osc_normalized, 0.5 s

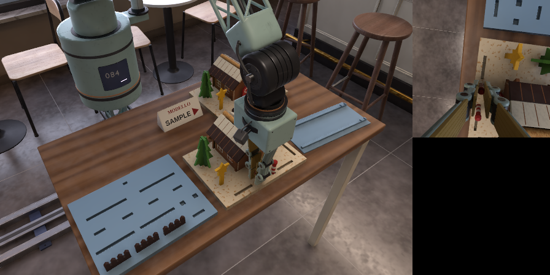R 920 90 57, -2 6 -100, -100 1 2, 12. Base. Camera 1289 -323 723, -59 40 -70, 57 82 -1

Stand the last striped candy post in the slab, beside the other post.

[-0.001, 0.016, -0.018, -0.038, -0.025, 0.012, 1.00, 0.000, 0.000, 0.000]
